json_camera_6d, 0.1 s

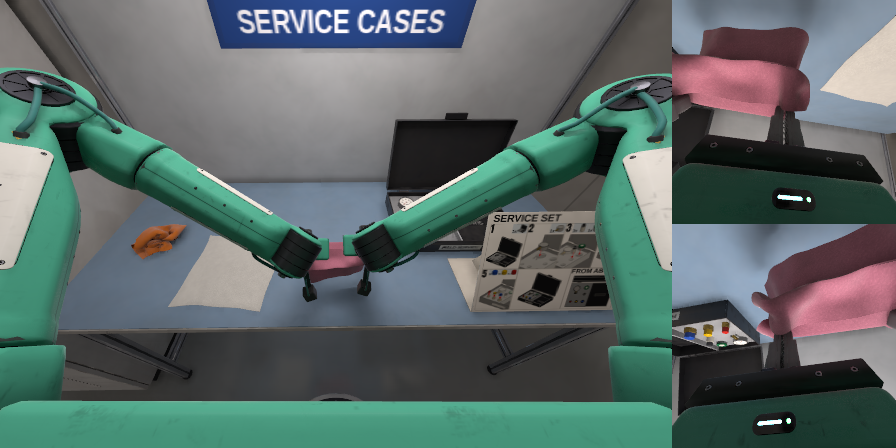R 71 54 614, -1 6 100, -100 2 -1, 2. L -72 64 605, -1 7 100, -100 2 -1, 3. Base. Head 0 46. Camera 660, 0 -69 -72
{"right": {"position": [0.071, 0.054, 0.614], "rotation": [0.021, 0.998, -0.059, -1.000, 0.020, -0.010], "gripper": 0.002}, "left": {"position": [-0.072, 0.064, 0.605], "rotation": [0.017, 0.998, -0.066, -1.000, 0.016, -0.013], "gripper": 0.003}, "base": [0.000, 0.000, 0.000], "head": [0.002, 0.799]}

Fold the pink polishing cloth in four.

{"right": {"position": [0.073, 0.054, 0.615], "rotation": [0.021, 0.998, -0.059, -1.000, 0.021, -0.004], "gripper": 0.000}, "left": {"position": [-0.074, 0.064, 0.605], "rotation": [0.017, 0.998, -0.066, -1.000, 0.016, -0.017], "gripper": 0.000}, "base": [0.000, 0.000, 0.000], "head": [0.002, 0.799]}
